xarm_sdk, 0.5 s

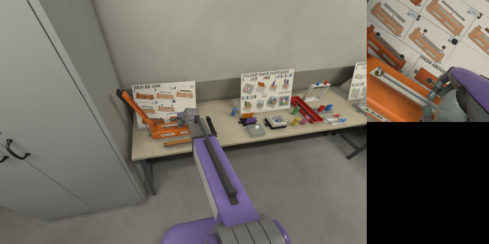R 738 63 75, -1 17 -98, 100 0 -1, 0, tips 18 35 104, 19 60 104, 7 33 73, -8 29 66, -18 30 59. Base. Head -10 47. Camera 35 157 867, 67 -12 -73, -17 -98 0
arm.set_servo_cartesian([738.0, 63.0, 75.0, -179.7, -10.0, 90.2])
arm.set_gripper_position(0)
arm.move_thumb(17.5, 35.3, 103.8)
arm.move_index(18.7, 60.2, 103.7)
arm.move_middle(6.7, 33.0, 72.9)
arm.move_ring(-8.1, 28.9, 66.2)
arm.move_little(-17.9, 30.3, 58.5)
base.move(0.0, 0.0, 0.0)
head.move(-10.0, 47.1)

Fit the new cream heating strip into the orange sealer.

arm.set_servo_cartesian([738.2, 63.3, 78.0, -179.6, -10.0, 90.2])
arm.set_gripper_position(75)
arm.move_thumb(17.7, 25.6, 104.7)
arm.move_index(17.8, 69.5, 105.4)
arm.move_middle(6.7, 33.0, 78.9)
arm.move_ring(-8.2, 28.9, 70.0)
arm.move_little(-16.8, 30.3, 62.2)
